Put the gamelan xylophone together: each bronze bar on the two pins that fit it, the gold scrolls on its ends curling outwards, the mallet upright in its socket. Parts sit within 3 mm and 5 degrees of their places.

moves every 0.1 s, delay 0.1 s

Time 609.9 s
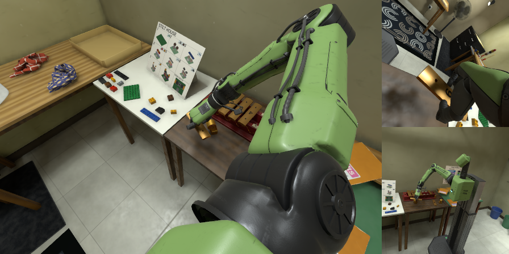C552 R504642366487596525413501450020t517522608i517570608m506545563r490542556e562537341 E454553

B516499452
R501500501t499518492m500500499r500501500 B519499441
B521499433
B522499429
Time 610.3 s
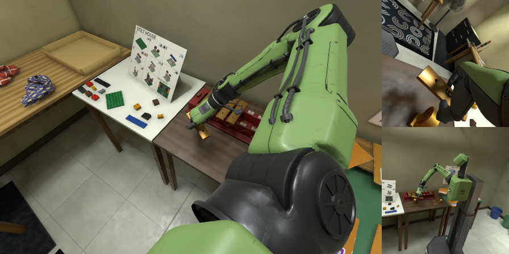C553 R504643366487596525413501450020t516522608i517570608m506545563r490542556e562537340 E454553

B524498425
B524498425
B523498429
B520499437
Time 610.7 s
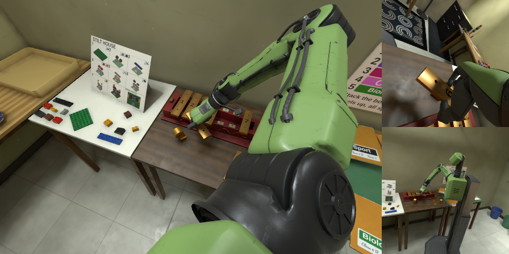C552 R504643366487596525413501450020t515522607i517570608m506545562r490543556e562537340 E454553

B517499445
R499498499 B514499456
B510499468
R498498499 B505500484
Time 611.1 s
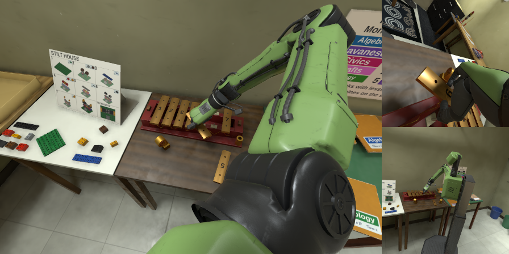C553 R504643366486596525413501450020t515522607i517570608m506545562r490543556e562537340 E454553

hold
hold
hold
hold
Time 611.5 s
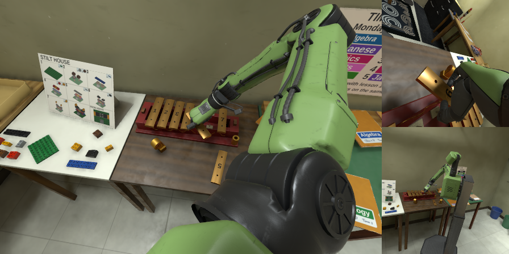C552 R504642366486596525413501450020t515522607i517570608m506545562r490543556e562537340 E454553

R499499500
hold
hold
R503498504499505500500
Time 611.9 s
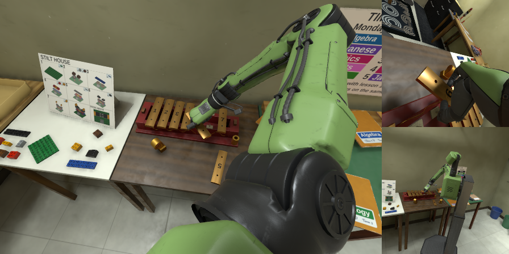C553 R504643366487596525413501450020t515522607i517570608m506545562r490543556e562537340 E454553

R506498510499510500500
R509499516498514499500
R510500519498516499500
R511499521498518500500
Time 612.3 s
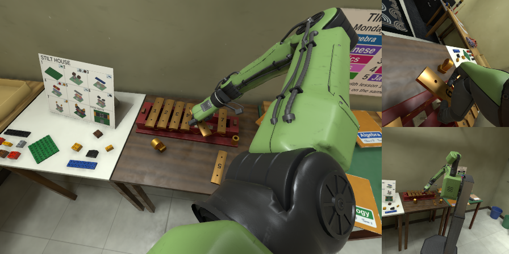C553 R507643371491597525407501464020t515522607i517570608m506545562r490543556e564538340 E454553

R511499520498518500500
R512500520499518500500
R512500519499518500500
R514503517499518500500
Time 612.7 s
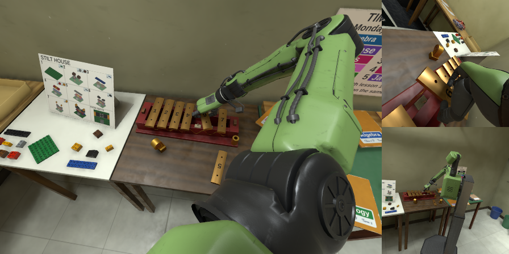C553 R513643379497597524400500491020t515522607i517570608m506545562r490543556e567540338 E454553

R515506513499518500500
R515509506500515499500
R513509502501510499500
R508506499500505499500
